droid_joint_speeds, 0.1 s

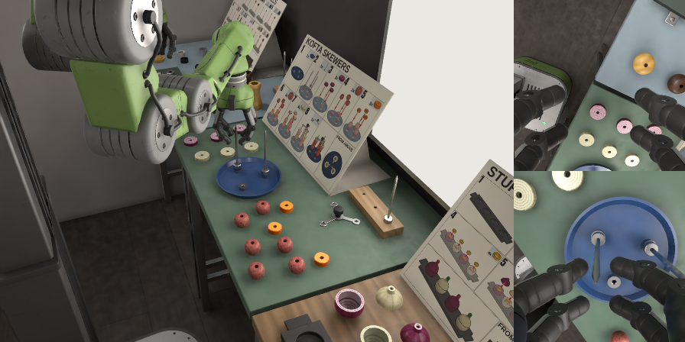R joints -50 7 54 36 141 118 -139, 395 184 132, 0 1 -100, 87 -50 -1, 17, tips 18 -16 146, 18 17 147, -18 16 146, -18 -17 146. L joints 57 -29 88 54 119 149 -97, 288 517 241, 0 0 -100, 93 36 0, 56, tips 18 36 146, 18 -36 146, -18 -35 146, -18 36 146. Torso joints 840. Base. Camera 11 -794 795, 33 73 -59, 91 -42 -1

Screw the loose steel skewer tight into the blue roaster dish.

[0.05, 0.05, 0.07, -0.19, 0.05, -0.08, -1.18, 0.86, 0.000, 0.000, 0.000, 0.000, 0.000, 0.000, 0.000, 0.000, 0.000, 0.000, 0.000, 0.000, 0.00, 0.00, 0.00, 0.00, 0.00, 0.00, 0.00, 0.55, 0.000, 0.000, 0.000, 0.000, 0.000, 0.000, 0.000, 0.000, 0.000, 0.000, 0.000, 0.000, 0.000, 0.000, 0.000, 0.00]
